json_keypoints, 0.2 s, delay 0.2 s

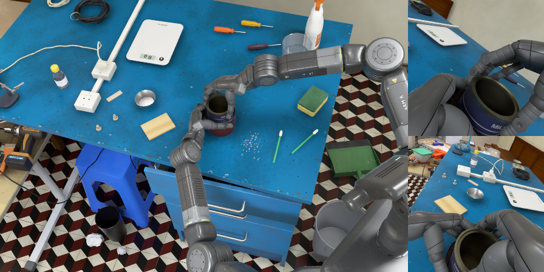R 634 -127 1007, 3 35 -94, 99 14 8, 71, tips 17 4 126, 21 89 126, 4 92 125, -13 88 122, -27 85 110. L 635 -130 965, -21 -89 -40, -97 23 -2, 96, tips 17 7 125, 23 -106 124, 4 -102 126, -13 -100 122, -28 -97 106. Camera 32 444 2104, 43 -35 -83, -72 -69 -7
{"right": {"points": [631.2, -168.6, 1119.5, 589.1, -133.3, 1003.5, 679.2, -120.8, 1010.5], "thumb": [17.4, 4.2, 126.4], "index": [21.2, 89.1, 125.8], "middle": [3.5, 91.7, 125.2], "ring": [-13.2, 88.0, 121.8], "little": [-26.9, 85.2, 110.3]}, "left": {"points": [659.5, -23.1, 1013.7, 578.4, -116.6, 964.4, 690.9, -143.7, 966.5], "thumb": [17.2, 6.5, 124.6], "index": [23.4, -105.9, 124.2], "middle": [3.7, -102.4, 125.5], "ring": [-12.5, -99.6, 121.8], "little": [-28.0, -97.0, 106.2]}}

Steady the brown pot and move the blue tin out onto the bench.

{"right": {"points": [634.5, -169.5, 1162.4, 598.9, -135.1, 1047.1, 670.3, -120.1, 1052.7], "thumb": [14.0, 39.2, 123.5], "index": [20.4, 69.0, 125.0], "middle": [4.7, 76.7, 123.4], "ring": [-12.0, 80.3, 121.7], "little": [-27.8, 88.7, 108.9]}, "left": {"points": [661.3, -24.2, 1009.4, 586.0, -118.4, 960.5, 683.8, -142.8, 960.6], "thumb": [14.3, -35.5, 125.7], "index": [19.7, -80.1, 129.1], "middle": [4.7, -84.5, 125.5], "ring": [-11.5, -92.8, 122.8], "little": [-28.0, -97.0, 106.4]}}
